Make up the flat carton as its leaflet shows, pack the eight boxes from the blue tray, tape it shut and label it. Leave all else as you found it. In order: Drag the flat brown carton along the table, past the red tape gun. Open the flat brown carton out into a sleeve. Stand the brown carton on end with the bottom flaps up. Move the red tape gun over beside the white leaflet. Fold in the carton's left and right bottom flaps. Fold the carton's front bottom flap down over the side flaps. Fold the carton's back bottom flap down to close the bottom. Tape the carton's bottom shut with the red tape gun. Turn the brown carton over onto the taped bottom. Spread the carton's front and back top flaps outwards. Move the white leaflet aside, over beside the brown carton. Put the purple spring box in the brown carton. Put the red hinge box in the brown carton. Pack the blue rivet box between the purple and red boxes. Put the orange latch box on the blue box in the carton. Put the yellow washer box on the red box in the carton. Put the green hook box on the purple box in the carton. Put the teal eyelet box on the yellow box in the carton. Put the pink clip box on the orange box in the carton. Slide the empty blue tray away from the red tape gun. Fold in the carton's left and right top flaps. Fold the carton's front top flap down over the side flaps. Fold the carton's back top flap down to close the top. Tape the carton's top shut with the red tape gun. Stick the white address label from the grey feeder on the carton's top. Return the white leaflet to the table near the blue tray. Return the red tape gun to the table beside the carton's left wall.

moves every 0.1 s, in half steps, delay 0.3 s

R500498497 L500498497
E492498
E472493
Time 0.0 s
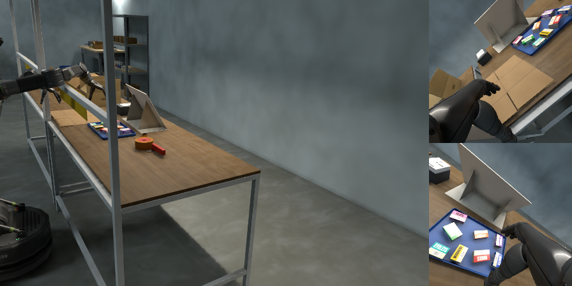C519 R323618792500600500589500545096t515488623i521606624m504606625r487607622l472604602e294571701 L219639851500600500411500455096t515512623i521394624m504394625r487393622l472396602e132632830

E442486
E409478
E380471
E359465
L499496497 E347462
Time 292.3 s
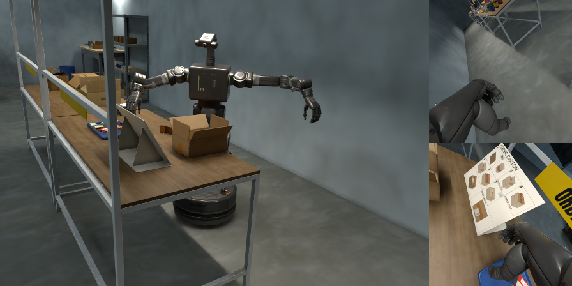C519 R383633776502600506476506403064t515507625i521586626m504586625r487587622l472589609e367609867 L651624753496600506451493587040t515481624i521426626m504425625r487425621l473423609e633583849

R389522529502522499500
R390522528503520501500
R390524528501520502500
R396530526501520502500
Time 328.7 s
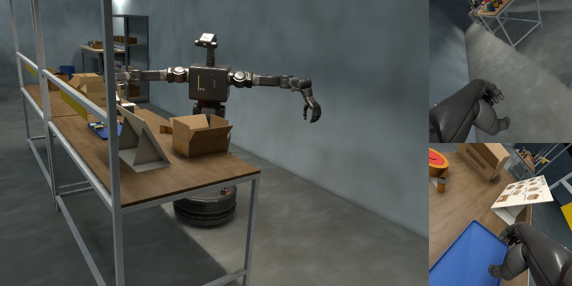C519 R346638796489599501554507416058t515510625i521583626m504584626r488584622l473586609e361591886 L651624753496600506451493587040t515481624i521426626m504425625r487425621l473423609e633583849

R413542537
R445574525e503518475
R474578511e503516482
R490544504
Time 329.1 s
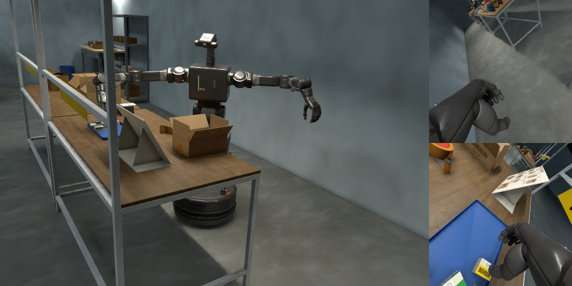C519 R325642805487599501554508416058t515510625i521583626m504584626r488584622l473586609e362592884 L651624753496600506451493587040t515481624i521426626m504425625r487425621l473423609e633583849

hold
R502498499
hold
R500504500
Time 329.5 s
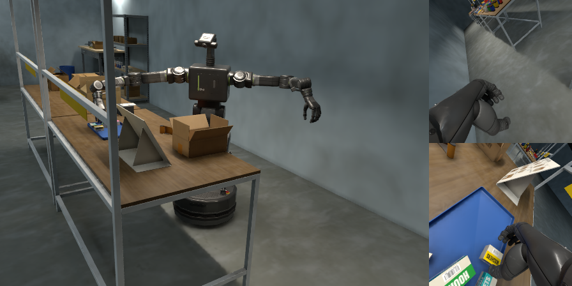C519 R319654808487599502554509416058t515510625i521583626m504584626r488584622l473586609e362595880 L651624753497600507451493587040t515481624i521426626m504425625r487425621l473423609e633583849

R500526500
R499552498
R500566500
R500562500
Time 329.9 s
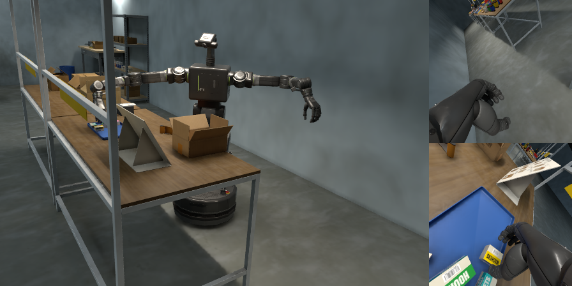C519 R319655808486599502554509416058t515510625i521583626m504584626r488584622l473586609e362595880 L651624753497600506451493587040t515481624i521426626m504425625r487425621l473423609e633583849

R500540500
hold
hold
hold
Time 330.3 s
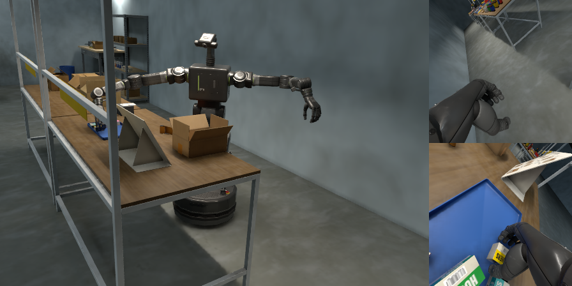C519 R320667808487599502554509416058t515510625i521583626m504584626r488584622l473586609e363600877 L651624753497600506451493587040t515481624i521426626m504425625r487425621l473423609e633583849

hold
Rt500503500i500498500m500497500r500497500l500498500
Rt500505500i500495500m500495500r500495500l500496500
Rt500505500m500495500l500496500
Rt500505500i500495500m500494500r500495500l500496500
Rt500504500i500495500m500494500r500495500l500496500
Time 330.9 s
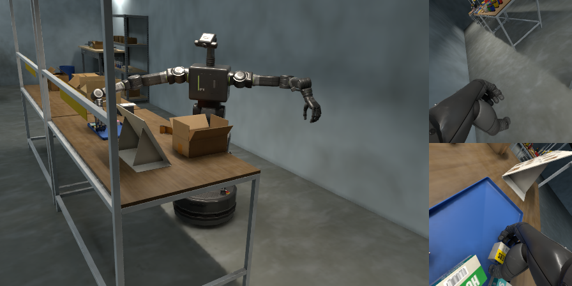C519 R319668808486599502554509416057t515511625i521583626m504583626r488583622l473585609e363601877 L651624753497600506451493587040t515481624i521426626m504425625r487425621l473423609e633583849

Rt500504500i500494500m500494500r500495500l500496500
Rt500504500i500494500m500494500r500495500l500496500
Rt500504500i500494500m500494500r500495500l500496500
Rt499500500i500494500m500494500r500495500l500496500
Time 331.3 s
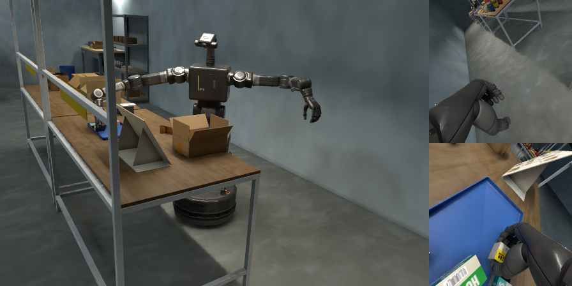C519 R319668808486599502554509416044t515517625i521576626m504576626r488577622l473580609e363601877 L651624753497600506451493587040t515481624i521426626m504425625r487425621l473423609e633583849

Rt500504499i500498499m500499499r500493500l499493500
Rt501510498i500497499m500499499l499493500
Rt501517497i500496499
Rt500515497i500494499m500498499
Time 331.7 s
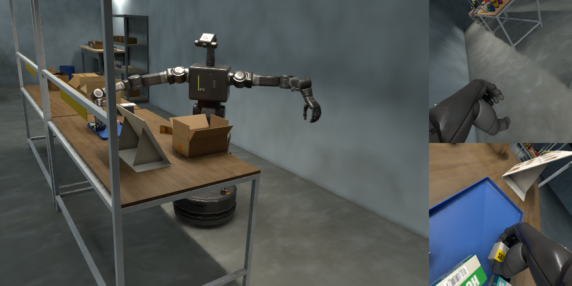C519 R319668808486599502554509416037t515518625i521570626m504570626r488571622l473575609e363601877 L651624753497600506451493587040t515481624i521426626m504425625r487425621l473423609e633583849

Ri500492499m500496499r500497499l500498500
Ri500492498
Rr500496499
Rr500497499
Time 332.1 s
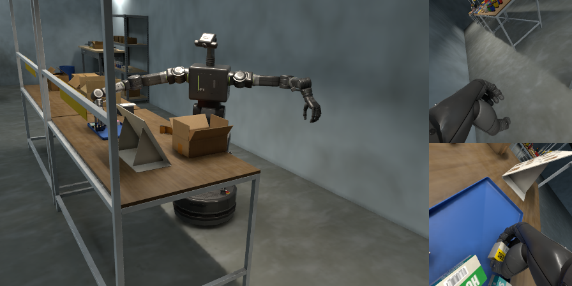C519 R319668808486599502554509416036t516520624i521571626m504570626r488568622l472568609e363601877 L651624753497600506451493587040t515481624i521426626m504425625r487425621l473423609e633583849

hold
R502478499
R503440498
R520418490
R550418474
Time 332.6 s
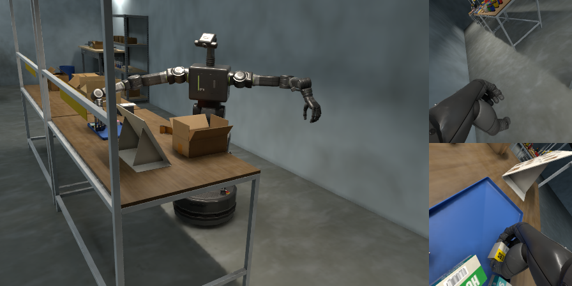C519 R319668808486599502554509416035t516519624i521570625m504570625r487568622l472567609e363601877 L651624753497600506451493587040t515481624i521426626m504425625r487425621l473423609e633583849

R578438459t498514498
R592450450
R598458446
R597460445
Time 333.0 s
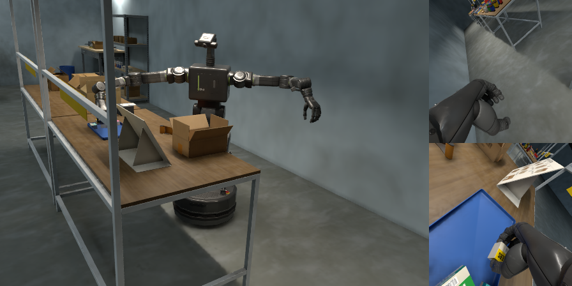C519 R326654804486599502554509416035t516519624i521570625m504570625r487568622l472567609e362596882 L651624753497600506451493587040t515481624i521426626m504425625r487425621l473423609e633583849

R597460445
R598460446e502498480
R597460447e502494473
R597460447
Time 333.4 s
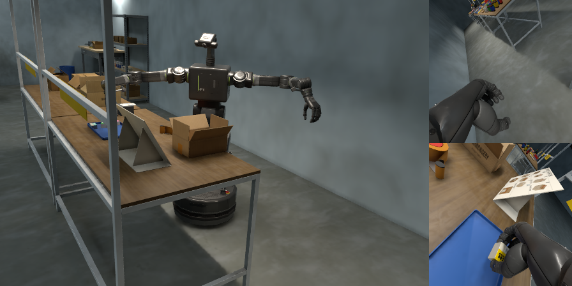C519 R345646794486599502554509416035t515519625i521570625m504570625r487568622l472567609e362593884 L651624753497600506451493587040t515481624i521426626m504425625r487425621l473423609e633583849

R598460446
R598460446
R598460446
R597460447
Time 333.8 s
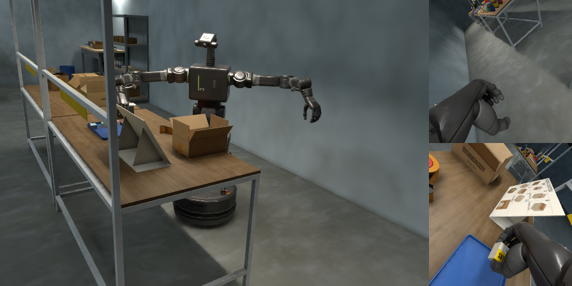C519 R365638783486599502554509416035t515519625i521570625m504570625r487568622l472567609e362593878 L651624753497600507451493587040t515481624i521426626m504425625r487425621l473423609e633583849

R597460447
R597460447
R598460446e528490424
R600462448
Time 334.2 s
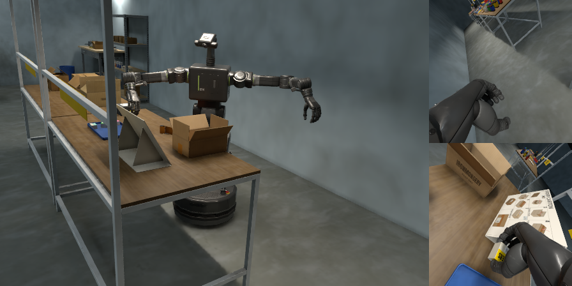C519 R385630772486599502554509416035t515519625i521570625m504570625r487568622l472567609e364594866 L651624753497600507451493587040t515481624i521426626m504425625r487425621l473423609e633583849

R598462449
R597466447499498498500
R597470447
R600474448
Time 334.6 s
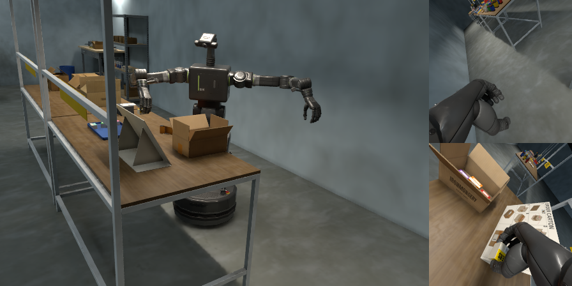C519 R405623761486599502554509416035t515519625i521570625m504570625r487568622l472567609e370593851 L651624753497600507451493587040t515481624i521426626m504425625r487425621l473423609e633583849

R600478448498500501500
R601484447e568480427
R601486447
R598486446
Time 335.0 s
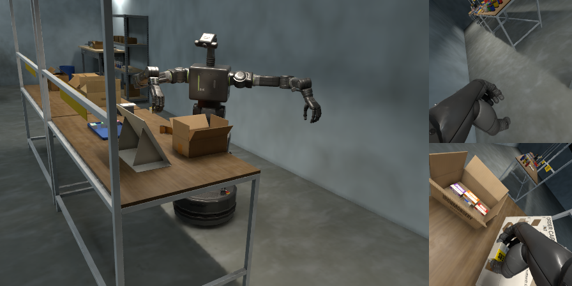C519 R425617750487599502555509417035t515519625i521570625m504570625r487568622l472567609e380591835 L651624752497600507451493587040t515481624i521426626m504425625r487425621l473423609e633583849

R601486447
R601488447
R601490447
R601498447
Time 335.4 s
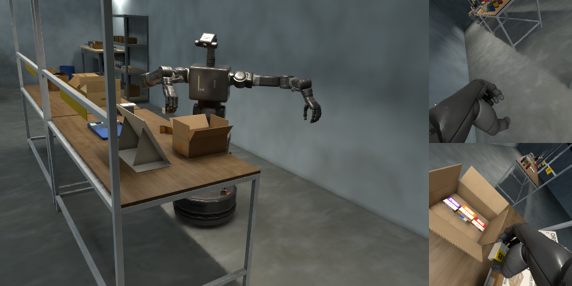C519 R446615739486599502555509417035t515519625i521570625m504570625r487568622l472567609e395588821 L651624752497600507451493587040t515481624i521426626m504425625r487425621l473423609e633583849

R591522453e600490464
R573558462
R549588472
R530606484
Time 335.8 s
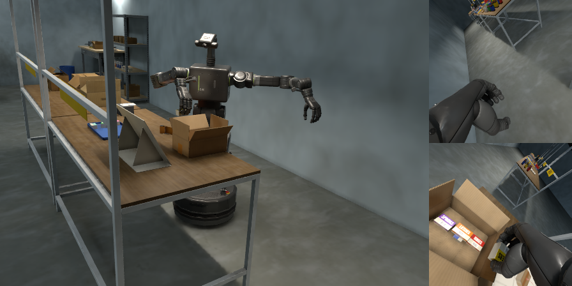C519 R466615727487599502555509417035t515519625i521570625m504570625r487568622l472567609e415585810 L651624752496600507451493587040t515481624i521426626m504425625r487425621l473423609e633583849

R516612492
R506614499
R501608502
R498596504
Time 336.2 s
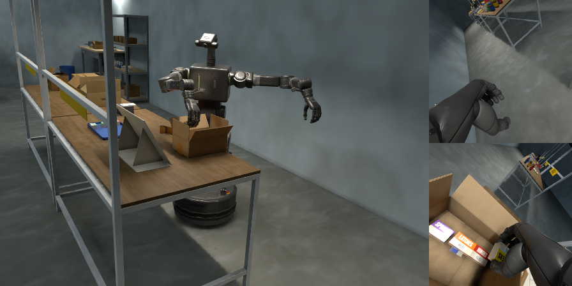C519 R476633722486599502555509417035t515519625i521570625m504570625r487568622l472567609e428590807 L651624752497600507451492587040t515481624i521426626m504425625r487425621l473423609e633583849

R498578504e513532502
R497552502
R498526501
R499510503
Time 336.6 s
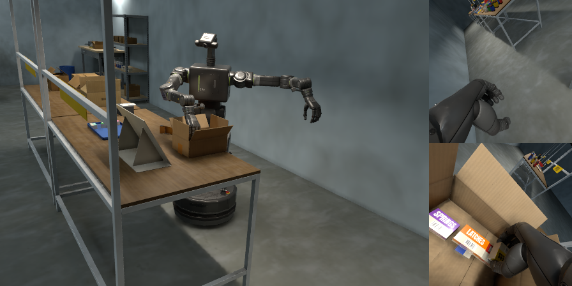C519 R477654722486599502555509417035t515519625i521570625m504570625r487568622l472567609e431602808 L651624752496600507451493587040t515481624i521426626m504425625r487425621l473423609e633583849

hold
R499500503
hold
Rt499511498i499495499m500498499r501497499
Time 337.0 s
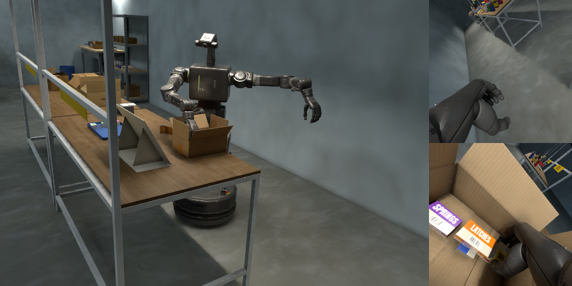C519 R477660722486599501555509417035t515519625i521570625m504570625r487568622l472567609e431604809 L651624753496600507451493587040t515481624i521426626m504425625r487425621l473423609e633583849

Rt500504500i500498500m500499500r500499500
R499498503t500499500i500501500m500501500r500501500l500501500
Rt500499500i501501500m500502500r500502500l500502500
R498496504t500499500i500502500m500502500r500502500l500503500
R497492502t500498500i500503500m500503500r500503500l500503500
R497484502t500495500i500506500m500507500r500507500l500507500
R498456501t500491500i500511500m500512500r500513500l500517500
R499424503t500491500i500512500m500512500r500513500
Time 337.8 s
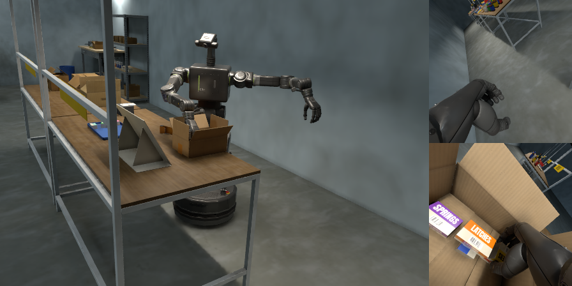C519 R477660722486599501555509417040t515517625i521572625m504572625r488570622l472569609e432605809 L651624752496600507451492587040t515481624i521426626m504425625r487425621l473423609e633583849

R499396503r500510500l501510500
R498384504t500498500
R488380507500502500500l500503500
R477386516500508500500e476440499
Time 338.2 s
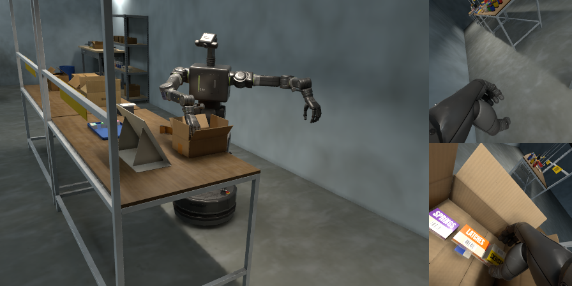C519 R477650722486599501555509417061t515508625i521584625m504584626r488584622l472585610e430601808 L651624752496600507451493587040t515481624i521426626m504425625r487425621l473423609e633583849

R453402531500516500500
R432420546499524498500
R415440557499530498500l500502499
R407450562499534498500
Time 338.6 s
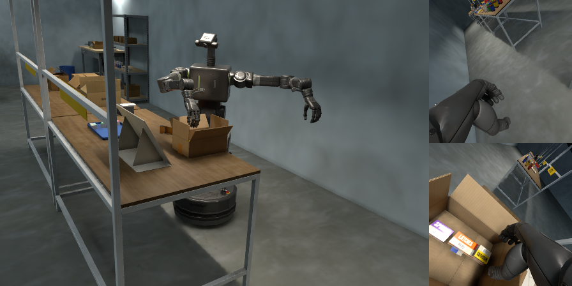C519 R474627723486599501552508415064t515507625i521586625m504586625r488587622l473588609e426590807 L651624752496600507451492587040t515481624i521426626m504425625r487425621l473423609e633583849

R402468565499536498500l500501500
R403482567499536498500e409494551
R403496567499536498500
R401504568499536498500
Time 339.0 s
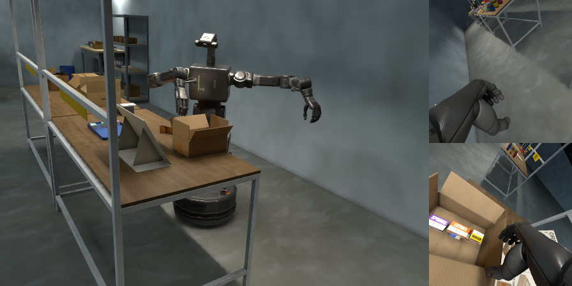C519 R457615735488599503533506406064t515507625i521586625m504586625r488587622l473587610e408586813 L651624753496600507451493587040t515481624i521426626m504425625r487425621l473423609e633583849

R398510567499536498500
R398512567497536499500
R400512566497536499500
R401512568499538498500e442502573
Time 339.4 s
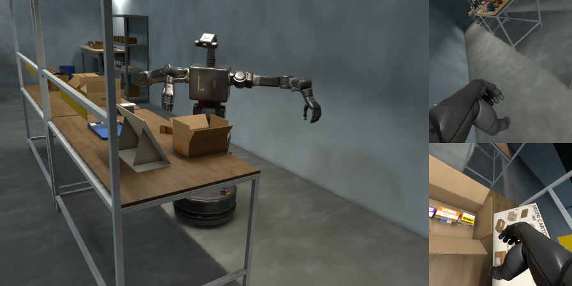C519 R438615748490599504508504400064t515507625i521586625m504586625r488587622l473589609e390586825 L651624752496600507451492587040t515481624i521426626m504425625r487425621l473423609e633583849

R403516567499536498500e445500579
R402518565500536500500
R400520566500536500500
R401518564497536499500
